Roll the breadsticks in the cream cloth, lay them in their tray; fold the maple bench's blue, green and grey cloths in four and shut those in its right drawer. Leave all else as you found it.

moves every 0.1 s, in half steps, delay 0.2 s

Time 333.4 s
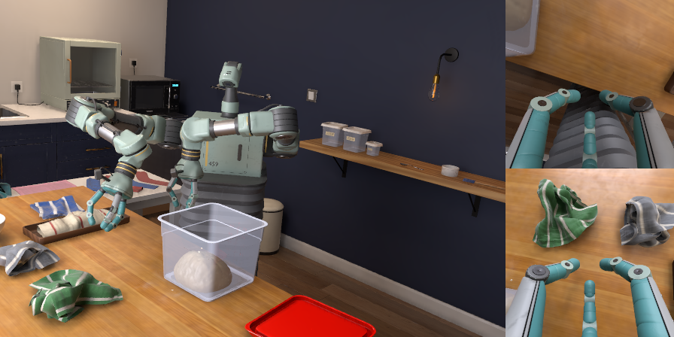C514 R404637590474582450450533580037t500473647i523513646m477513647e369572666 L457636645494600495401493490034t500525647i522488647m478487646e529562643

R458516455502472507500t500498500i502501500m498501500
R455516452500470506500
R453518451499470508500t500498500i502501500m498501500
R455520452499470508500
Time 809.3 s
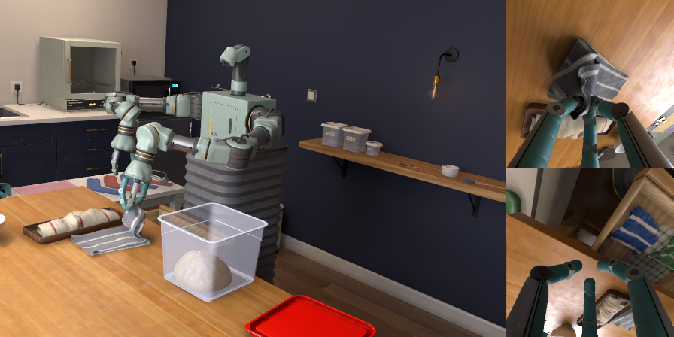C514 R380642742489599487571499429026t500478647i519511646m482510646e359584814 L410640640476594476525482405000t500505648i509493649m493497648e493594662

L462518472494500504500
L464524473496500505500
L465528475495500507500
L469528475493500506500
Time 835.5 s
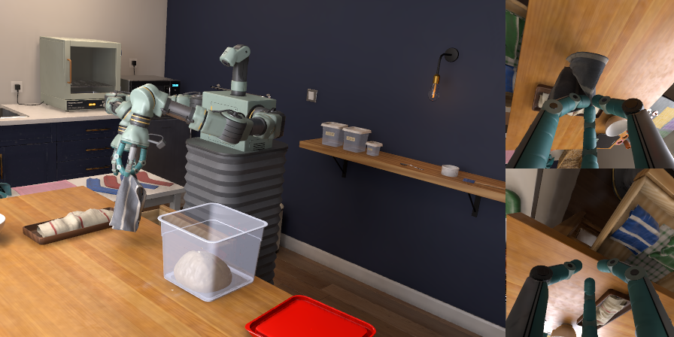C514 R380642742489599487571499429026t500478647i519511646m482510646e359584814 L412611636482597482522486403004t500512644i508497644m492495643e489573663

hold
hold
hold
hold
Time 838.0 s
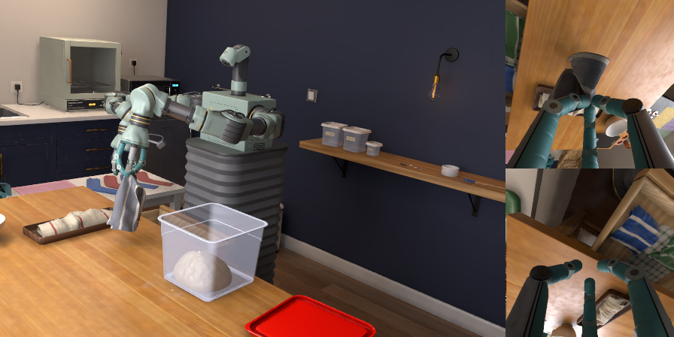C514 R379642743489599487571499429026t500478647i519511646m482510646e359584816 L412611637482597482523486404004t500512644i508497644m492495643e490573663

R476484572 L540494561506480500500
R473484578 L545494565506478500500
R472484581 L547496572508476501500
R473484584503500499500 L547496572508474501500
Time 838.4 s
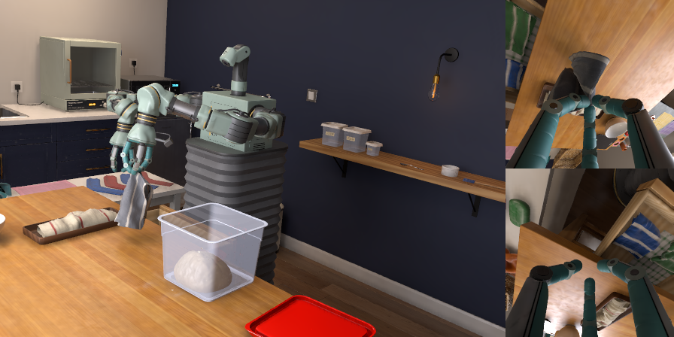C514 R376640752489599487571499429026t500478647i519511646m482510646e359583828 L417610645483597482532489406004t500512644i508497644m492495644e497571660

R474484582 L542496573508474501500
R478486577 L537496569508474501500
R481488574 L531498568509474499500
R483490571 L525498568509474499500
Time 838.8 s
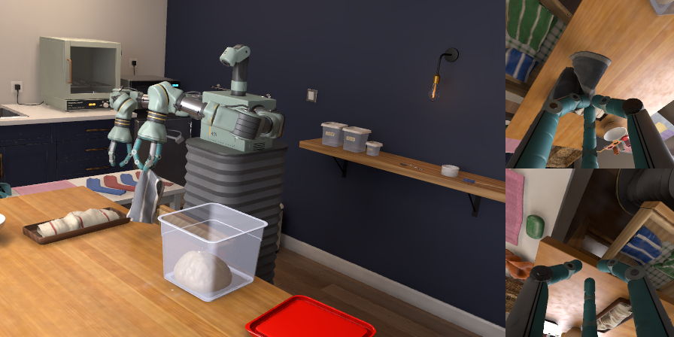C514 R371638765490599488571499429026t500478647i519511646m482510646e361582843 L424610657484597484545492411004t500512644i508497644m492495644e502567659

R485490571 L518498569509472499500
R486492572 L512500572508472501500t500492497
R486492574503500499500 L507500576508470501500
R488492575 L503502579508470501500m511507494
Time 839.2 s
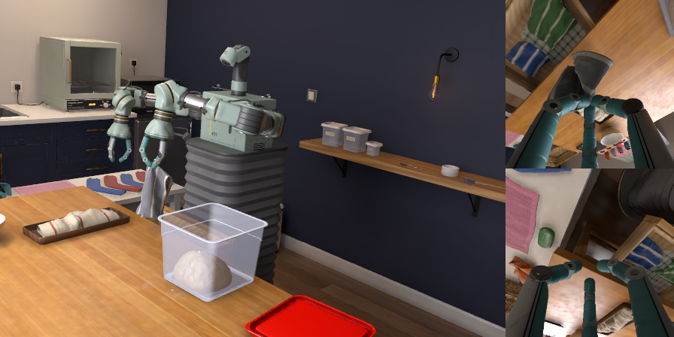C514 R367636777490599488571499429026t500478647i519511646m482510646e365581855 L427610668487598486558496419004t500512644i508497644m492495644e503563660

R488492573 L498502581508470501500t500492496
R489492571 L495504582506470500500t500491496
R491494565 L490504584506468500500i488505493m511507493
R491494561 L488504584509468499500
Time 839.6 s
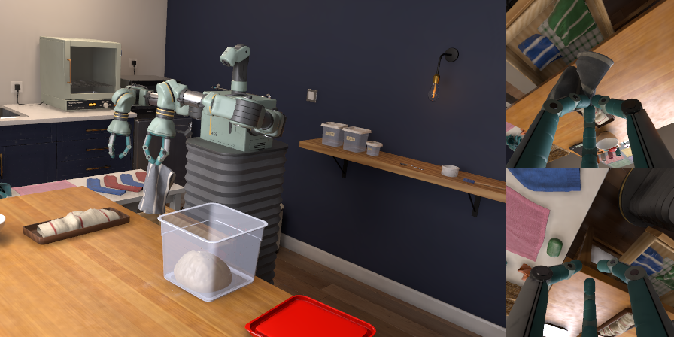C514 R364635789491599489571499429026t500478647i519511646m482510646e370581867 L427611680488599488571500429004t500512644i508497644m492495644e499558662

R494494553 L486506583509468499500
R496494543501500498500 L485506582508468501500i487506493m512508493
R498494532 L481508581506468500500
R499496523 L480506578506468500500
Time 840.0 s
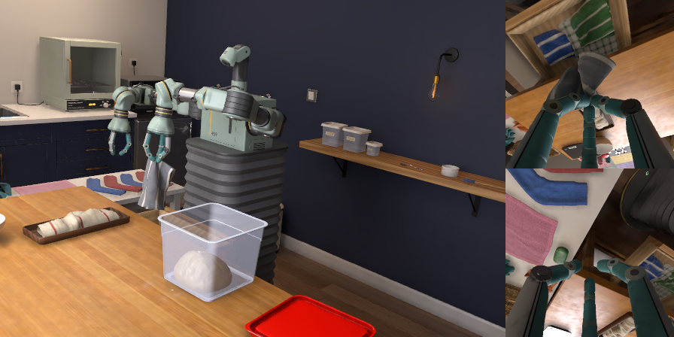C514 R362635798491599489571499429026t500478647i519511646m482510646e376581875 L424612694490599490582502443004t500511645i508497644m492495644e491553667

R501496513 L478508577506466500500t500491495
L473508578506466500500t500490495
L471512579506464500500
L468514580506464500500e434494551
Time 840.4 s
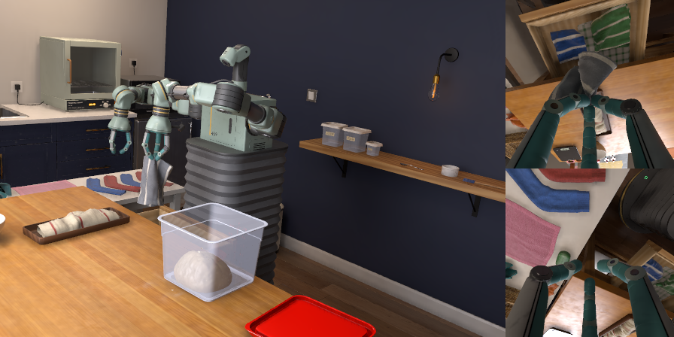C514 R362635802492599489571498429026t500478647i519511646m482510646e378581878 L420614706492599491591504459004t500512645i508497645m492495645e482549673

L465518583506464500500e433496555
L463520582506464500500e431500559
L460522583506464502500e432502563
L461522581506464502500e436504565
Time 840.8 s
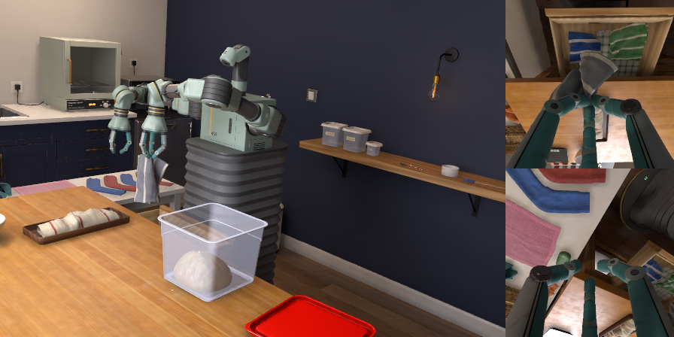C514 R362635802492599490571499429026t500478647i519511646m482510646e378581878 L414617719494600493598505479004t500511645i508497645m492495645e472547682

L460524579504466501500e437508567
L460524574504468501500
L461526571504470501500
L462526564504474501500
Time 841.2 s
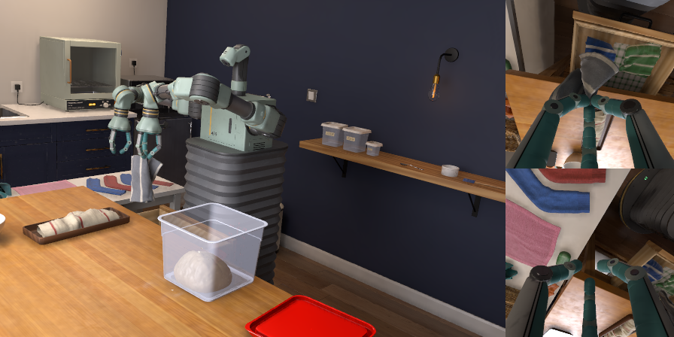C514 R362635802492599490571499429026t500478647i519511646m482510646e378581878 L407621732495600494600505498004t500511645i508497645m492495645e461548692

L461526560502478501500
L461524555502480501500
L461524555501482503500
L459524555501484503500
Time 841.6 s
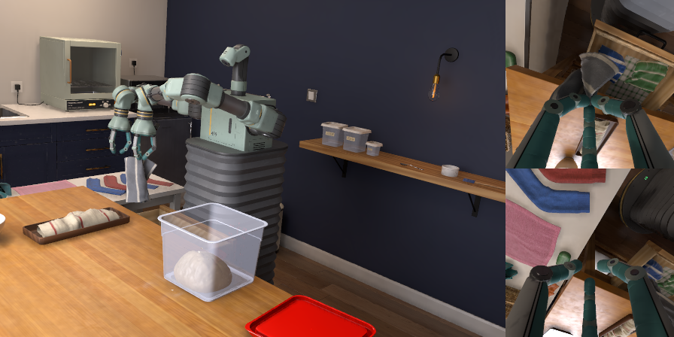C514 R362635802492599490571499429026t500478647i519511646m482510646e377581878 L400625743496600495599505513004t500511645i508497645m492495645e454550702

L462526552501486503500
L465528544499488502500
L473530535499490502500
L483532526
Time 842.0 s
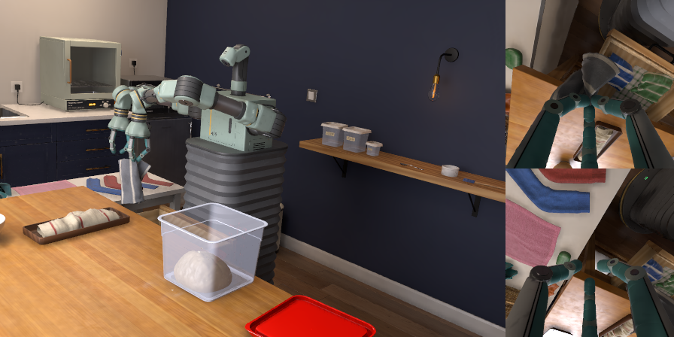C514 R362635802492599490571499429026t500478647i519511646m482510646e377581878 L393630751495600495597506522004t500511645i508497645m492495645e447554711

L493536517502496501500
L502540507503498503500
L506546502
L507550498504500506500
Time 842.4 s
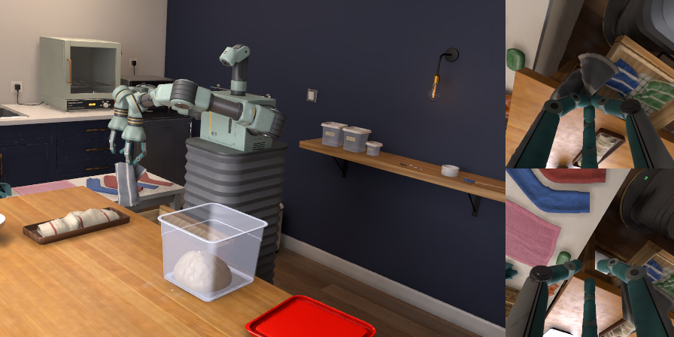C514 R362635802492599490571499429026t500478647i519511646m482510646e377581878 L389636755495600495596506526003t500511645i508497645m492495645e445558714

L510550497504500506500
L511550494506500507500
L515546489508500507500
L522546483510500508500
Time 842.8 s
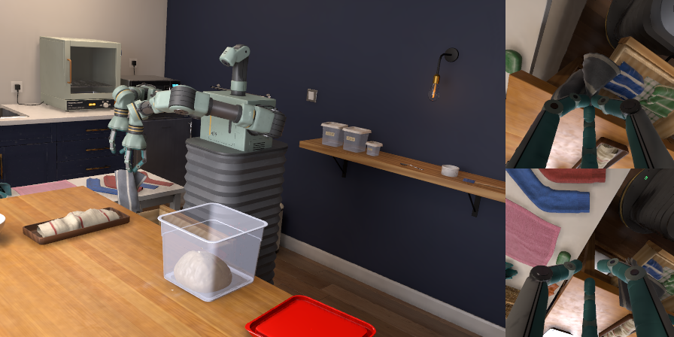C514 R362635802492599490571499429026t500478647i519511646m482510646e377581878 L390644755493600497596508526003t500511645i508497645m492495645e444563712

L531544471510500508500
L541542462511500511500
L548540455513502511500
L554540450514502514500
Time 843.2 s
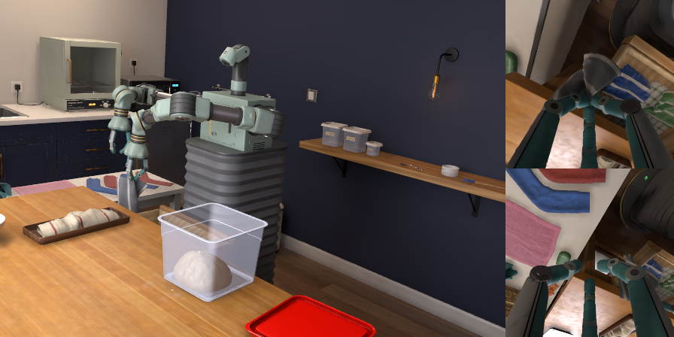C514 R362635802492599489571499429026t500478647i519511646m482510646e377581878 L393652752488599502596511527003t500511645i508497645m492495645e447568703

L553538448514502514500
L552538450515500512500
L549536453515500512500
L548538455516500515500
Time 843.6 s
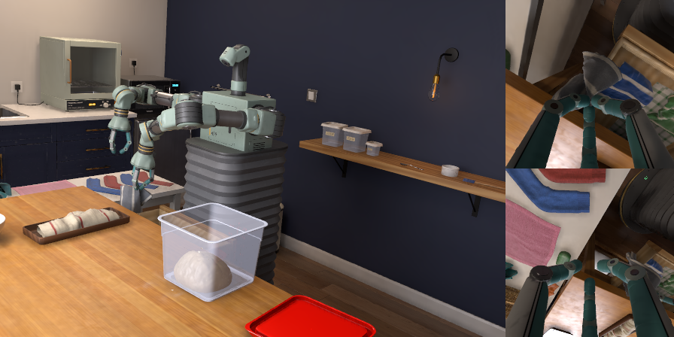C514 R362635802492599490571499429026t500478647i519511646m482510646e377581878 L400658744481598509595516527003t500511645i508497645m492495645e456573689

L548538455516500515500
L548538455517502517500
L547536456517502517500
L544532459515502517500
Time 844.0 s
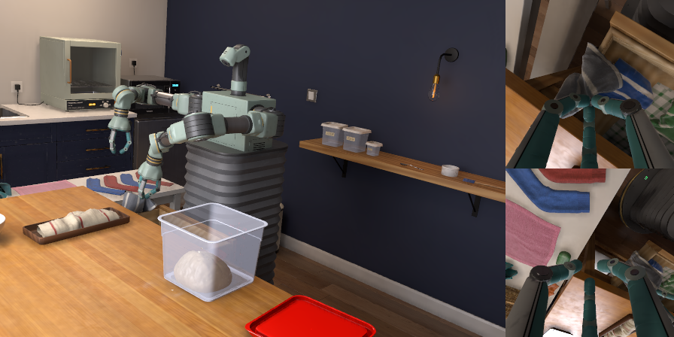C514 R362635802492599489571498429026t500478647i519511646m482510646e378581878 L407665737473595517594521528003t500511645i508497645m492495645e467582677

L537526467514500514500
L529520475511500511500
L519512484
hold
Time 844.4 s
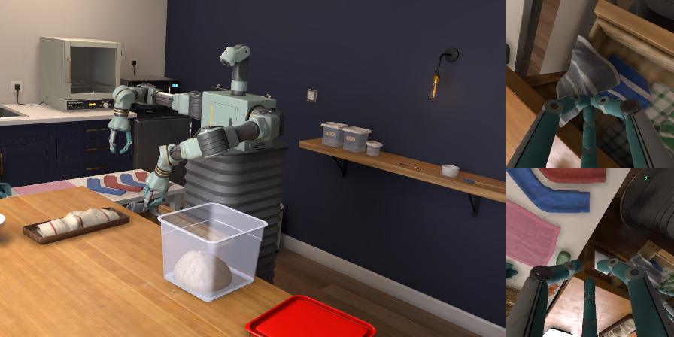C514 R362635802492599490571499429026t500478647i519511646m482510646e378581878 L414670731465590525592527530003t500511645i508497645m492495645e480591668

hold
hold
hold
L504498500
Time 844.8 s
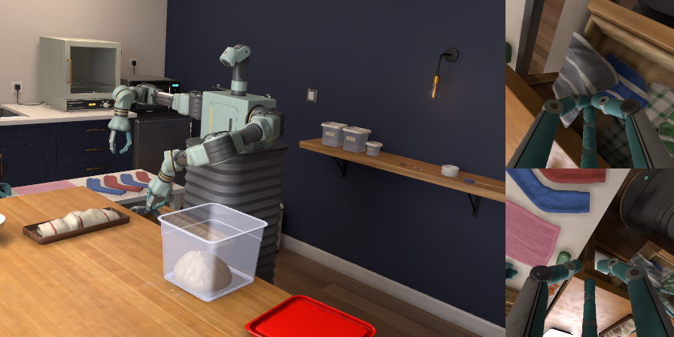C514 R362635802492599490571499429026t500478647i519511646m482510646e378581878 L415671730463589527591528530003t500511645i508497645m492495645e482593667

hold
hold
R505496498 L503498499
hold
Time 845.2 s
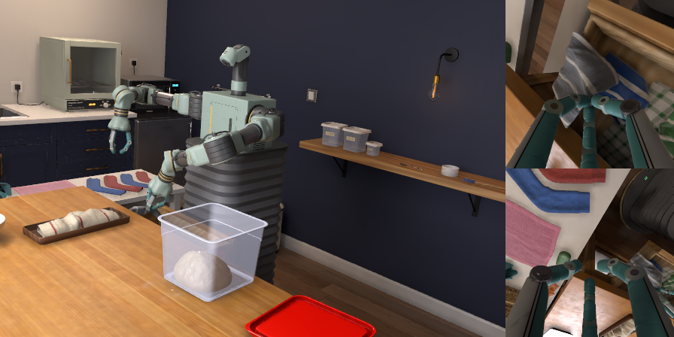C514 R362635802492599490571499429026t500478647i519511646m482510646e378581878 L415671730463589527591528530003t500511645i508497645m492495645e482593667

hold
hold
L513502490502500501500
L525506480504500501500
L541512467505500504500
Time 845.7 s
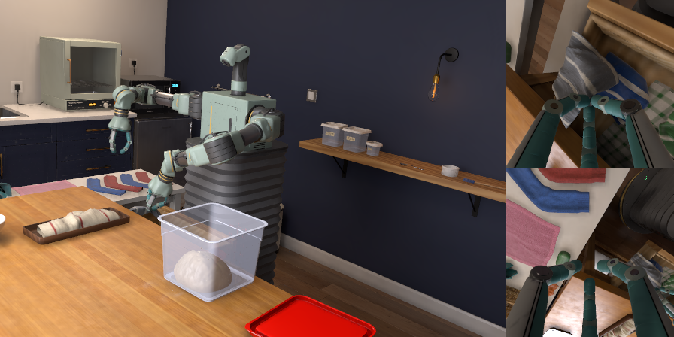C514 R362635802492599490571499429026t500478647i519511646m482510646e377581878 L415672730463589527591528530003t500511645i508497645m492495645e483593667

L549516459507500505500
L554518455507500505500
L554520455507502503500
R502496501 L554518457
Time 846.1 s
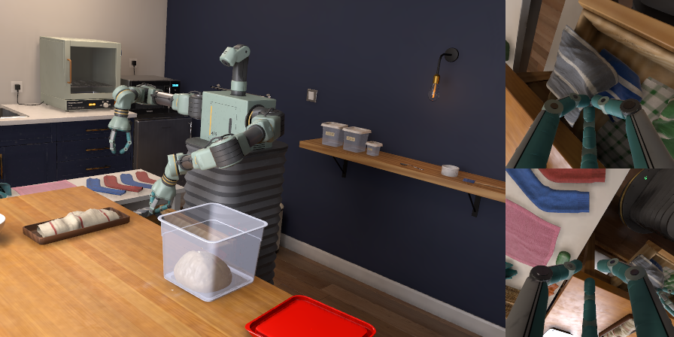C514 R362635802492599490571499429026t500478647i519511646m482510646e377581878 L421674725462588529591529531003t500511645i508497645m492495645e493596662

L550518460504502500500
L547518463504500500500
L545518468504500500500
L542518471504502500500
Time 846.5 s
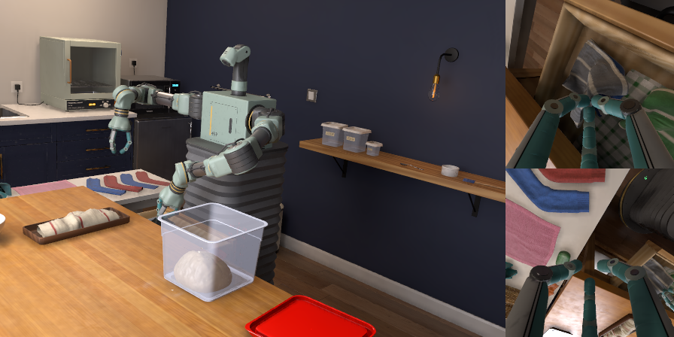C514 R362634802492599490571499429026t500478647i519511646m482510646e378581878 L429677718461586532591529531003t500511645i508497645m492495645e503597659

L536520474505502498500
L529520477
L521522480503500497500
L515522484
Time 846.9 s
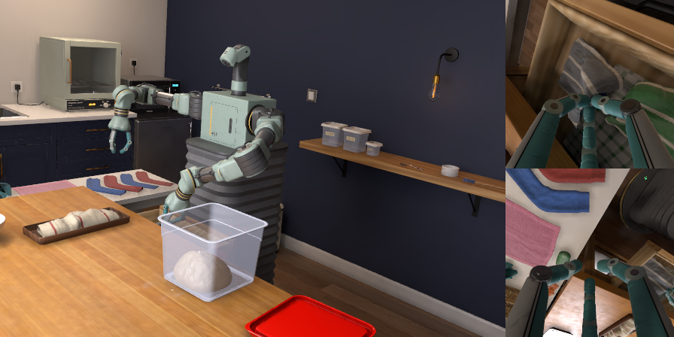C514 R362634802492599490571499429026t500478647i519511646m482510646e378581878 L435680713462586535591528531003t500511645i508497645m492495645e510598658

L510522487
L504522489
L501524492
L498524493498500499500
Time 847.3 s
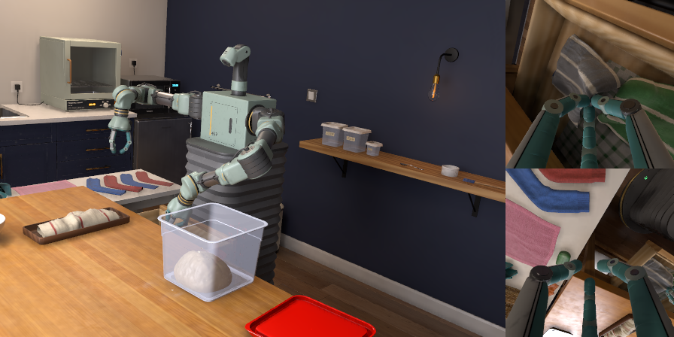C514 R362634802492599490571499429026t500478647i519511646m482510646e378581878 L437684711463586536591526532003t500511645i508497645m492495645e511600658

L497522492496500499500
L494518493
L496514494496500500500
L497510497
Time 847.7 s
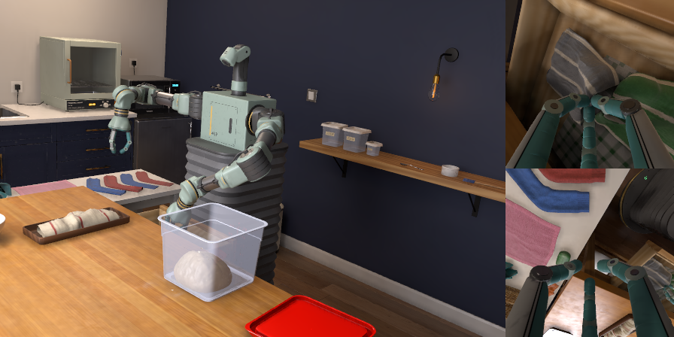C514 R362634802492599490571499429026t500478647i519511646m482510646e378581878 L437688709464586535591526531003t500511645i508497645m492495645e510602658

hold
hold
hold
hold
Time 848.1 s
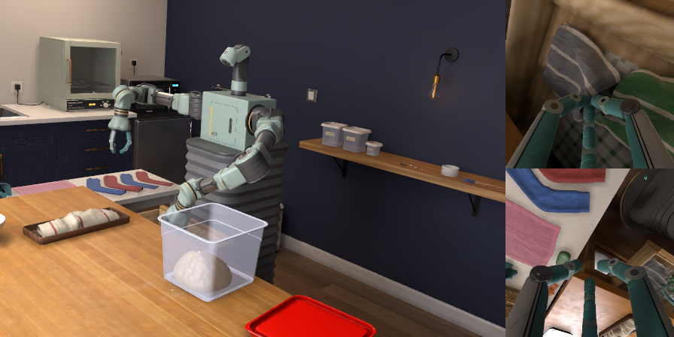C514 R362634802492599490571499429026t500478647i519511646m482510646e378581878 L436690709464587534591526531003t500511645i508497645m492495645e510603659

hold
hold
L502496501
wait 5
L504500500
L507502498
L508506497
L508506497
hold
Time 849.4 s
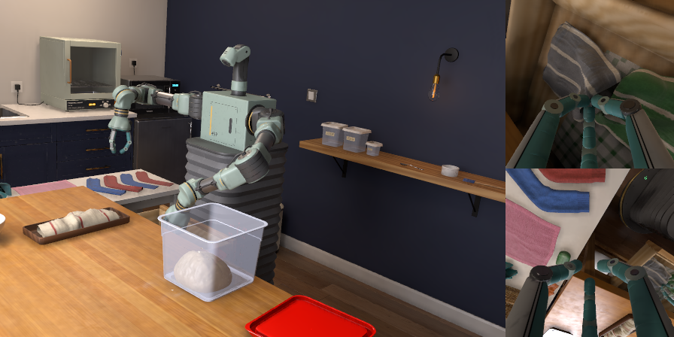C514 R362634802492599490571499429026t500478647i519511646m482510646e377581878 L436691709464587534591526531003t500511645i508497645m492495645e510603659

hold
hold
L504498501
hold
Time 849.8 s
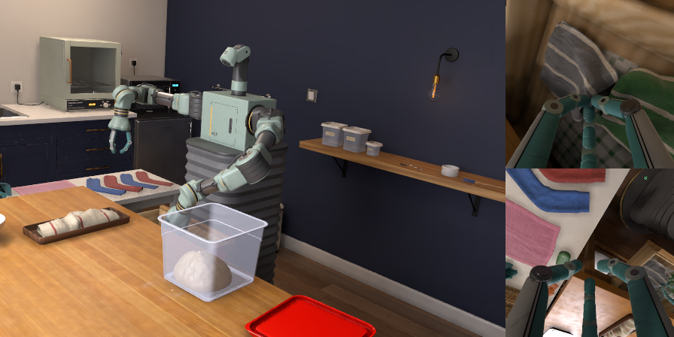C514 R362634802492599490571499429026t500478647i519511646m482510646e377581878 L437691708464587534591526531003t500511645i508497645m492495645e510603659

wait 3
L503496499t500492497i489505494m510507494
Lt500494497i490504495m509506495
L503494499t500494497i491503495m508505495
Lt500498499i497500498m502502498
Lt500503501i503497501m496499501
L504496500t500504502i505496502m494498502
Lt500505501i506495502m494498502
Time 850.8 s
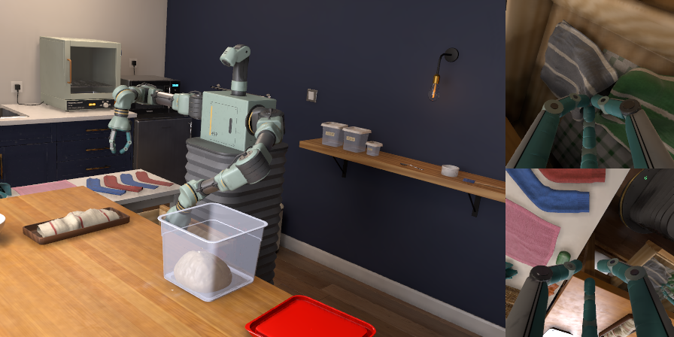C514 R362634802492599490571499429026t500478647i519511646m482510646e378581878 L437691708464587534591526531004t500511645i508496645m492494645e510603658

Lt500503501i504497501m497498501
Lt500503500i504498500m497498500
hold
Lt500502500i502499500
